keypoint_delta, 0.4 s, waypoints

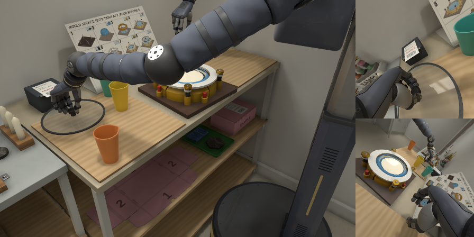R 27 423 1338, 0 100 0, -61 0 -79, 40, tips 14 19 124, 24 74 125, 6 75 125, -10 40 66, -21 39 60. L -366 529 840, 0 100 0, 85 0 -52, 17, tips 16 -32 124, 21 -62 126, 4 -65 126, -12 -57 121, -28 -59 109. Base. Camera 1396, 0 56 83, 100 1 0

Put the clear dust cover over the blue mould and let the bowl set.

R500500500503500504498500497t500500500i500500500m500500500r500500500l500500500 L500482500488499508513499493t502472488i499517494m501513494r500500500l500499500 B500500500
